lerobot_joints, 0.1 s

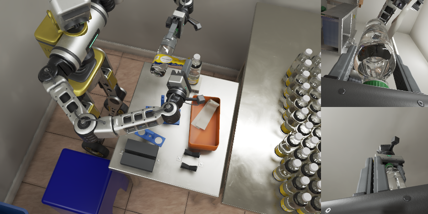R joints 103 34 -90 66 0 61 -5, 539 -29 446, -5 100 -1, 31 1 -95, 1. L joints 97 63 -90 107 0 45 6, 422 81 379, 1 -100 0, 0 0 100, 57. Torso joints 480. Base. Camera 678 -643 1393, -16 40 -90, 93 37 0
{"right_j1.pos": 102.7, "right_j2.pos": 34.2, "right_j3.pos": -89.7, "right_j4.pos": 66.4, "right_j5.pos": -0.1, "right_j6.pos": 60.7, "right_j7.pos": -5.3, "right_grip.pos": 1, "left_j1.pos": 97.3, "left_j2.pos": 62.7, "left_j3.pos": -90.5, "left_j4.pos": 107.4, "left_j5.pos": 0.4, "left_j6.pos": 44.8, "left_j7.pos": 6.5, "left_grip.pos": 52, "t1.pos": 480.3, "forward.pos": 0.0, "left.pos": 0.0, "turn_left.pos": 0.0}

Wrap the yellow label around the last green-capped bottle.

{"right_j1.pos": 102.6, "right_j2.pos": 33.3, "right_j3.pos": -90.0, "right_j4.pos": 64.7, "right_j5.pos": 0.1, "right_j6.pos": 62.3, "right_j7.pos": -4.2, "right_grip.pos": 0, "left_j1.pos": 96.8, "left_j2.pos": 62.6, "left_j3.pos": -90.1, "left_j4.pos": 107.3, "left_j5.pos": 1.1, "left_j6.pos": 45.1, "left_j7.pos": 5.7, "left_grip.pos": 43, "t1.pos": 480.5, "forward.pos": 0.0, "left.pos": 0.0, "turn_left.pos": 0.0}
